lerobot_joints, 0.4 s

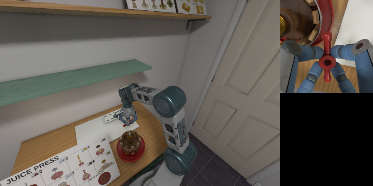R joints 75 -85 15 101 0 64 42, 475 -93 193, 1 0 -100, 85 -52 1, 24, tips 0 -20 156, 22 0 156, 0 23 157, -21 0 156. Torso joints 589. Base. Camera 14 114 781, 69 -46 -55, -55 -83 0
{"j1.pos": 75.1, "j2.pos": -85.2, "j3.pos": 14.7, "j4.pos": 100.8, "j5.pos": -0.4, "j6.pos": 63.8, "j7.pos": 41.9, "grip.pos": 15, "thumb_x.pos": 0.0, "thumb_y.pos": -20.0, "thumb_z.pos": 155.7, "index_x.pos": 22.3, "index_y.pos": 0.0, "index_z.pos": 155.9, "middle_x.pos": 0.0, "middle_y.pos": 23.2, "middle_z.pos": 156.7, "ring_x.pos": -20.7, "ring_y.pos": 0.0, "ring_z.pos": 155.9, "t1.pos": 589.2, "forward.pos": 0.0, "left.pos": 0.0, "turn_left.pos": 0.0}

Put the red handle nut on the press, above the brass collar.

{"j1.pos": 75.6, "j2.pos": -93.8, "j3.pos": 1.0, "j4.pos": 108.6, "j5.pos": -0.4, "j6.pos": 70.6, "j7.pos": 9.7, "grip.pos": 6, "thumb_x.pos": 0.0, "thumb_y.pos": -8.6, "thumb_z.pos": 149.9, "index_x.pos": 4.5, "index_y.pos": 0.0, "index_z.pos": 146.7, "middle_x.pos": 0.0, "middle_y.pos": 3.1, "middle_z.pos": 146.3, "ring_x.pos": -3.4, "ring_y.pos": 0.0, "ring_z.pos": 146.3, "t1.pos": 589.2, "forward.pos": 0.0, "left.pos": 0.0, "turn_left.pos": 0.0}
